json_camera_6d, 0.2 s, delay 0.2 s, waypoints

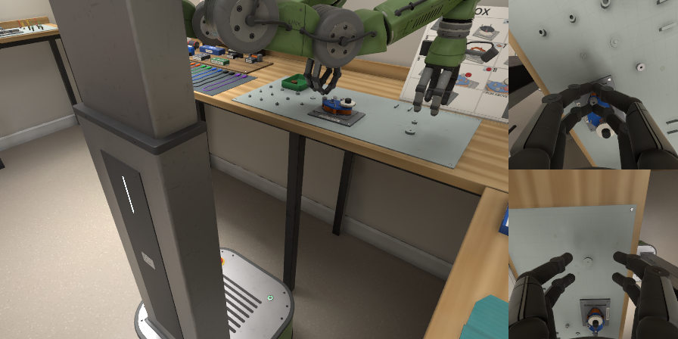R 419 -158 755, 2 83 56, -65 43 -62, 59, tips 18 -38 147, 18 38 146, -18 38 146, -18 -38 147. L 197 -239 938, 3 83 55, 89 -27 37, 0, tips 18 5 146, 18 -8 146, -18 -8 146, -18 6 146. Base. Camera 1246, -2 -83 -55
{"right": {"position": [0.419, -0.158, 0.755], "rotation": [0.759, 0.348, -0.550, -0.651, 0.435, -0.623], "gripper": 0.059, "thumb": [0.018, -0.038, 0.147], "index": [0.018, 0.038, 0.146], "middle": [-0.018, 0.038, 0.146], "ring": [-0.018, -0.038, 0.147]}, "left": {"position": [0.197, -0.239, 0.938], "rotation": [-0.458, -0.482, 0.747, 0.889, -0.273, 0.369], "gripper": 0.000, "thumb": [0.018, 0.005, 0.146], "index": [0.018, -0.008, 0.146], "middle": [-0.018, -0.008, 0.146], "ring": [-0.018, 0.006, 0.146]}, "base": [0.000, 0.000, 0.000]}

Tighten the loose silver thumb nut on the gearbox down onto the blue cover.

{"right": {"position": [0.419, -0.157, 0.755], "rotation": [0.759, 0.350, -0.549, -0.651, 0.434, -0.623], "gripper": 0.059, "thumb": [0.018, -0.037, 0.147], "index": [0.018, 0.037, 0.146], "middle": [-0.018, 0.039, 0.146], "ring": [-0.018, -0.039, 0.147]}, "left": {"position": [0.194, -0.221, 0.946], "rotation": [-0.680, -0.391, 0.620, 0.733, -0.392, 0.556], "gripper": 0.000, "thumb": [0.018, 0.002, 0.144], "index": [0.018, -0.003, 0.145], "middle": [-0.018, -0.006, 0.144], "ring": [-0.018, 0.004, 0.145]}, "base": [0.001, 0.000, 0.000]}
